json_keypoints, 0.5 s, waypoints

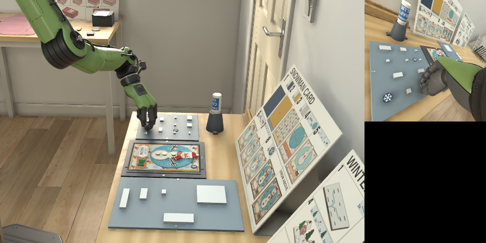R 271 -481 16, 0 1 -100, -51 -86 -1, 10, tips 15 33 126, 24 57 126, 6 59 126, -10 40 66. Base. Camera -871 -947 645, 86 26 -45, 30 -95 2
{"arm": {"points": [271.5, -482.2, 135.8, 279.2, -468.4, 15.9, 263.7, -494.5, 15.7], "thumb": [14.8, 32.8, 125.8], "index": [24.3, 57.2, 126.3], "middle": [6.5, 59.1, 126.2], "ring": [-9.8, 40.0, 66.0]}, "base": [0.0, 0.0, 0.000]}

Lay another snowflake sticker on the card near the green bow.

{"arm": {"points": [270.2, -483.5, 142.6, 275.1, -474.6, 22.6, 264.9, -491.8, 22.6], "thumb": [15.8, 43.2, 122.1], "index": [23.3, 53.8, 124.2], "middle": [6.5, 54.5, 123.4], "ring": [-9.8, 40.0, 61.2]}}
